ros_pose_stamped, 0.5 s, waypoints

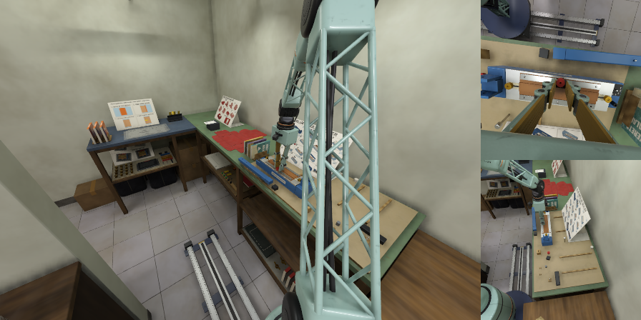R 611 -466 108, -1 1 -100, 100 -1 -1, 27. Base. Camera 56 161 648, 72 -45 -53, -53 -85 0
pose: {position: {x: 0.6110, y: -0.4656, z: 0.1082}, orientation: {x: -0.711, y: -0.703, z: -0.002, w: 0.007}}
gripper: {position: 0.0270}
base: {forward: 0.0000, left: 0.0000, turn_left: 0.000}

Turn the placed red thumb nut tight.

pose: {position: {x: 0.6048, y: -0.4689, z: 0.1079}, orientation: {x: -0.712, y: -0.702, z: -0.001, w: 0.002}}
gripper: {position: 0.0259}
base: {forward: 0.0001, left: -0.0003, turn_left: 0.002}
